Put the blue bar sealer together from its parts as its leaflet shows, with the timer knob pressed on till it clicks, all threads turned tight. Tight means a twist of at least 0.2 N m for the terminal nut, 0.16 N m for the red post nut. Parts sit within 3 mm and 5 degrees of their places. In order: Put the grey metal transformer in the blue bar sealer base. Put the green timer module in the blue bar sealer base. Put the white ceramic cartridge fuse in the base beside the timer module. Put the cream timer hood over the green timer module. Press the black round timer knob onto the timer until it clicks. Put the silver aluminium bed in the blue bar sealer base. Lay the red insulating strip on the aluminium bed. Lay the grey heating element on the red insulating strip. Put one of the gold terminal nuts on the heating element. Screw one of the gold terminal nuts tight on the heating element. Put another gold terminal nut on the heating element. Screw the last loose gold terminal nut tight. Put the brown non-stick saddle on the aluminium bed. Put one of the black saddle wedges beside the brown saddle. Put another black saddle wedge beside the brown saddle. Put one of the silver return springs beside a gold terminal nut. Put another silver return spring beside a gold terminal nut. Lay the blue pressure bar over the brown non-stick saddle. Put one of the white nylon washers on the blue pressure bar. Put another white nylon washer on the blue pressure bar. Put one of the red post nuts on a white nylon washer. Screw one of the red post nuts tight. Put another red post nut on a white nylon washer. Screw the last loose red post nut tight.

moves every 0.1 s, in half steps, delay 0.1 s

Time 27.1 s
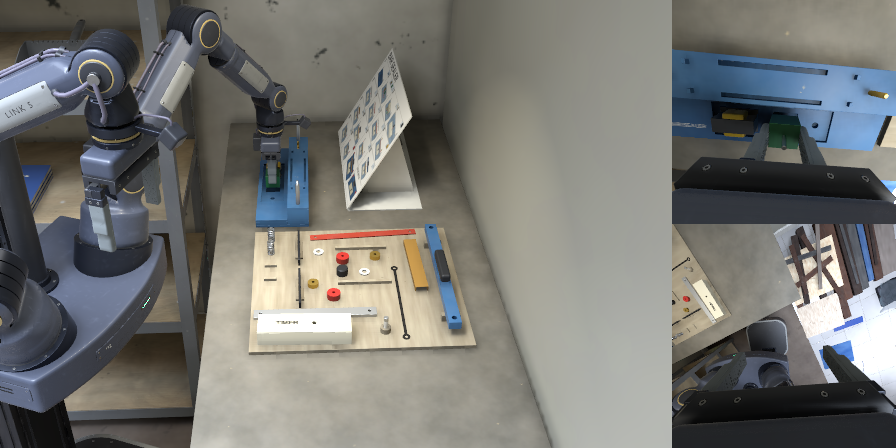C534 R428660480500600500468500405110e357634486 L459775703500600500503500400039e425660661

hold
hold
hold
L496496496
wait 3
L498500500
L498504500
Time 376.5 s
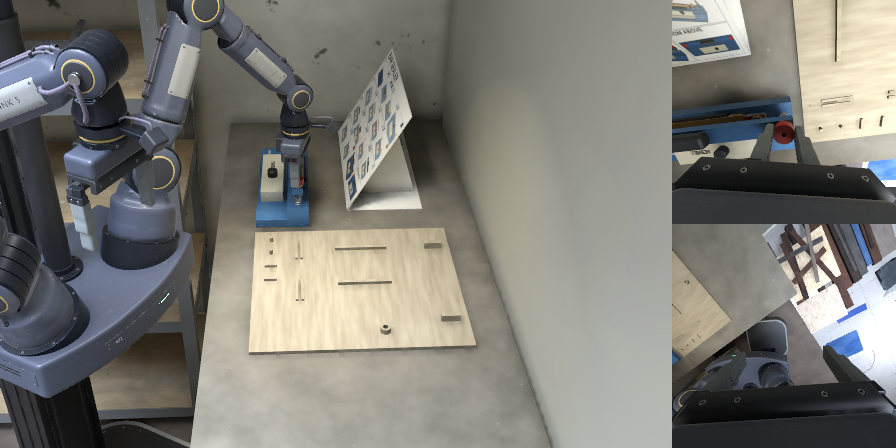C534 R424660480500600500454500411110e355633496 L477757667500600500474500403029e429640646

L498498498500598500500
L498498498500598500500
L498498498500598500500
L496498498500596500500
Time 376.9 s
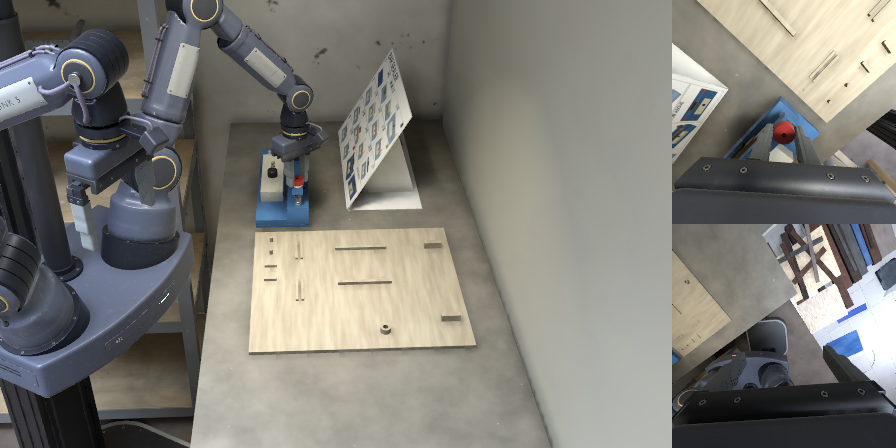C534 R424660480500600500454500411110e355633496 L477757667500600500418500443029e428640647

L496498498500582500500
L496498500500564500500
L496498500500538500500
L496498500500516500500
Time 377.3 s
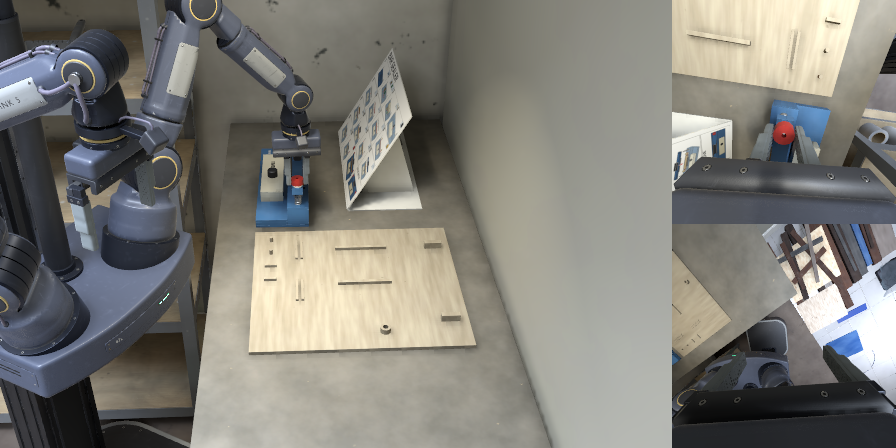C534 R424660480500600500454500411110e355633496 L477757667500600500400500493029e428640647

hold
hold
L496500498500502500510
L496500498500502500508
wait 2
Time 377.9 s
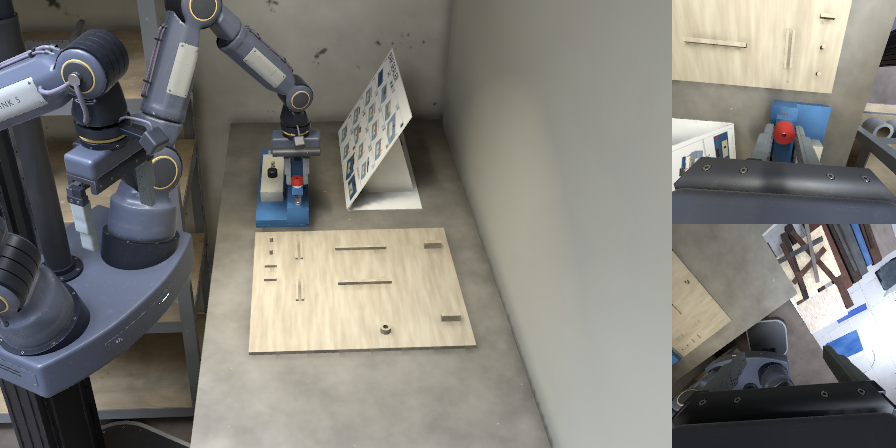C534 R424660480500600500454500411110e355633496 L477757667500600501400500496029e428640647

hold
hold
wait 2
L498476500
L498452498500496498500
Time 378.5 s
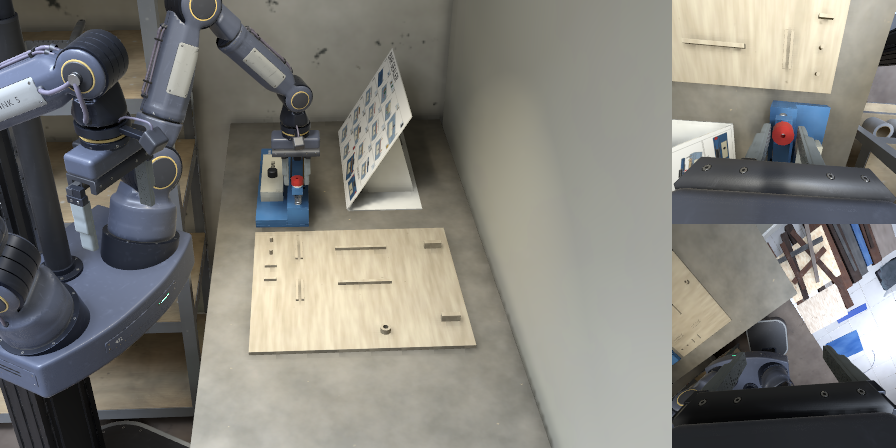C534 R424660480500600500454500411110e355633496 L476757667500600500400500497037e428640647

L492432495500480498500
L483424489498460500533
L466430478498446500500
L451444467500438500500
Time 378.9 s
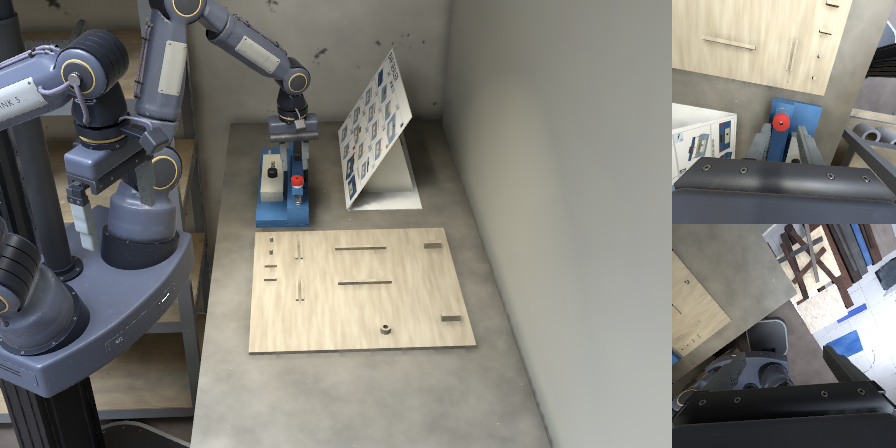C534 R424660480500600500454500411110e355633496 L475745666500600500402500482037e420636641

L443448462500434500500
L443452460498434500500e436480443
L441452460498434502500
L443456462500438502500
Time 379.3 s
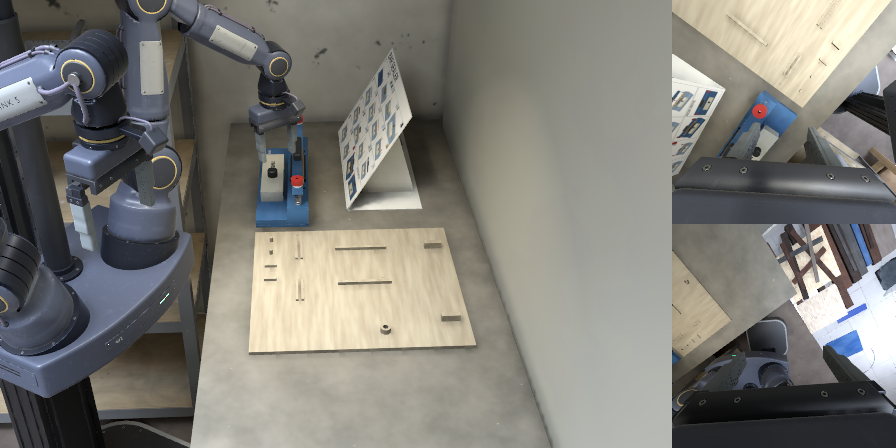C534 R424660480500600500454500411110e355633496 L465733658501600500420501439070e405631630

L453462467500454500500
L464472475498470500500
L481486487498486502500
hold
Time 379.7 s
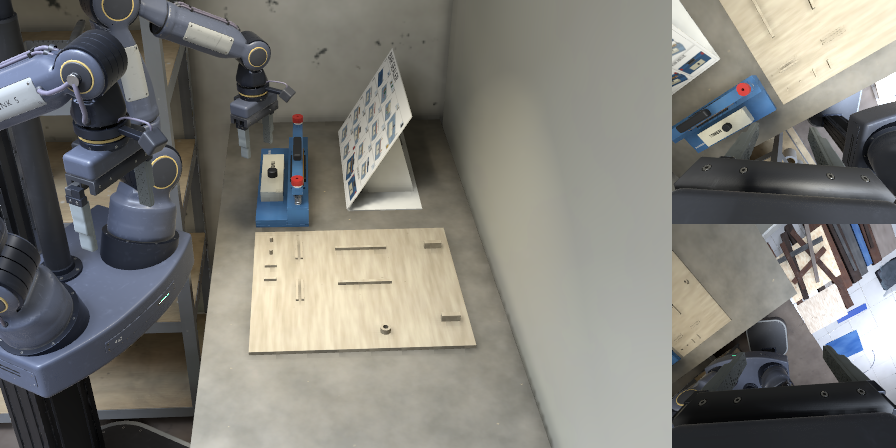C534 R424660480500600500454500411110e355633496 L455725651501600500446501416070e394629619

hold
hold
L498498502
hold
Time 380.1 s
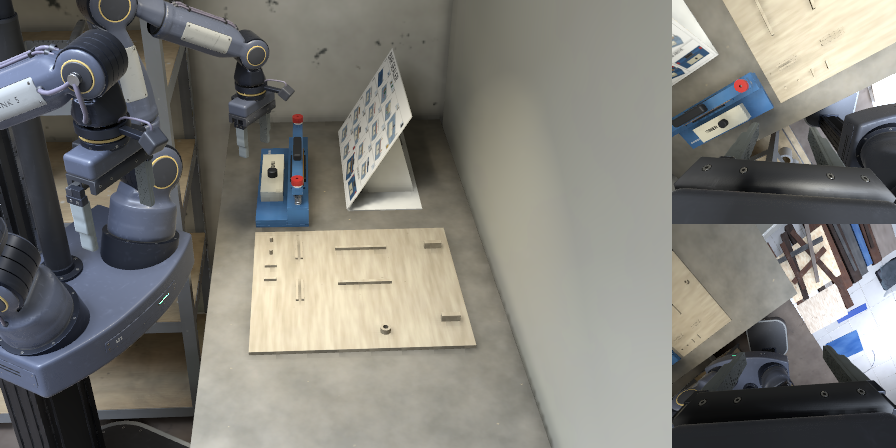C534 R424660480500600500454500411110e355633496 L454725651500600500448500414070e393629618

hold
hold
hold
hold
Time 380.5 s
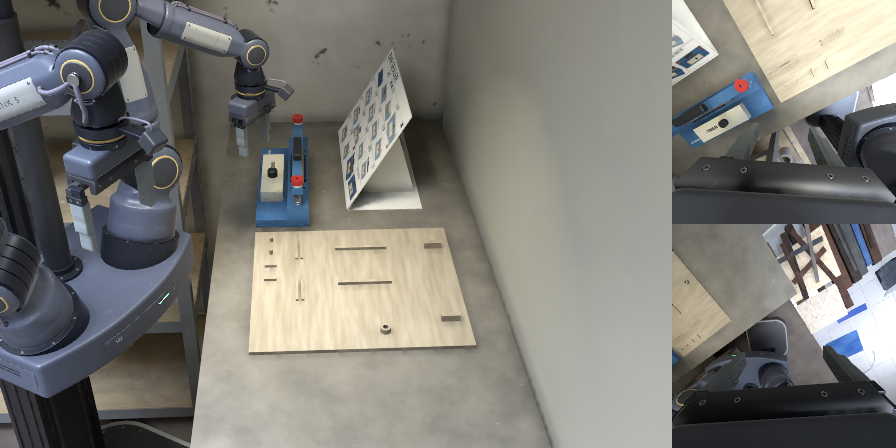C534 R424660480500600500454500411110e355633496 L454725651500600500448500415070e393629618

hold
hold
hold
hold
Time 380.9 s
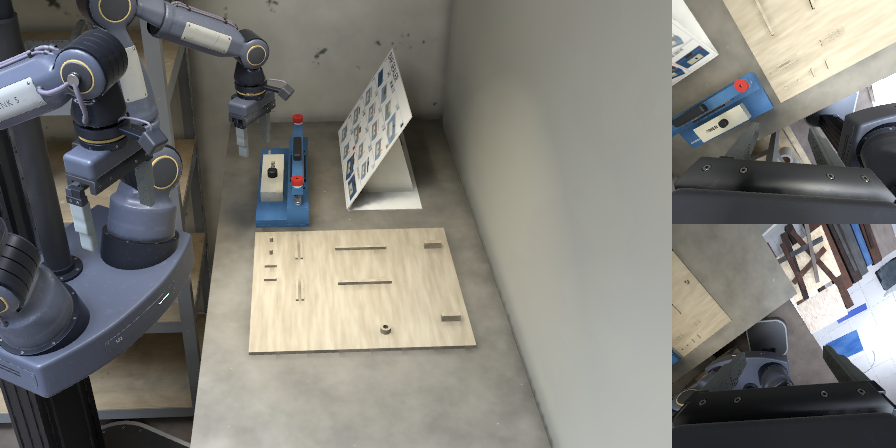C534 R424660480500600500454500411110e355633496 L454725651500600500448500415070e393629618

done
